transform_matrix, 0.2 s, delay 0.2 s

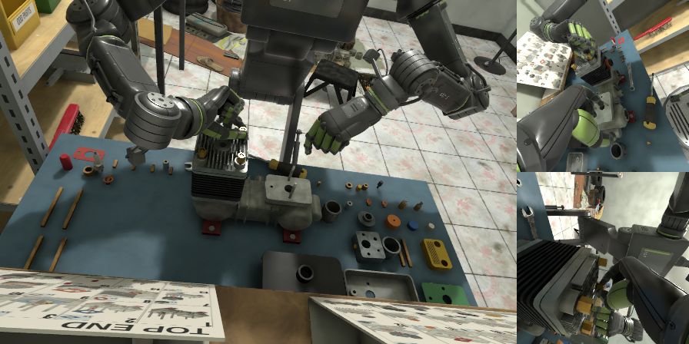R 399 -112 220, -15 83 -54, -99 -15 5, 0, tips 15 41 122, 16 61 123, 7 45 63, -10 43 56, -22 42 51. L 371 73 182, -1 0 -100, -31 95 0, 39, tips 15 -10 124, 15 -84 125, 7 -43 74, -10 -40 66, -21 -39 60. Base. Camera 891 -154 662, -66 13 -74, -1 98 18
right matrix: 0.042 -0.988 -0.150 0.399 -0.545 -0.148 0.825 -0.112 -0.837 0.047 -0.545 0.220; gripper: 0.000; thumb: 0.015 0.041 0.122; index: 0.016 0.061 0.123; middle: 0.007 0.045 0.063; ring: -0.010 0.043 0.056; little: -0.022 0.042 0.051
left matrix: -0.950 -0.312 -0.005 0.371 -0.312 0.950 0.001 0.073 0.005 0.002 -1.000 0.182; gripper: 0.039; thumb: 0.015 -0.010 0.124; index: 0.015 -0.084 0.125; middle: 0.007 -0.043 0.074; ring: -0.010 -0.040 0.066; little: -0.021 -0.039 0.060
base: 0.000 0.000 0.000

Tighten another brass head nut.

right matrix: -0.039 -0.998 -0.041 0.394 -0.544 -0.014 0.839 -0.111 -0.838 0.055 -0.543 0.219; thumb: 0.025 0.088 0.085; index: 0.027 0.013 0.087; middle: 0.006 0.045 0.064; little: -0.021 0.041 0.052
left thumb: 0.015 -0.009 0.125; ring: -0.010 -0.040 0.065
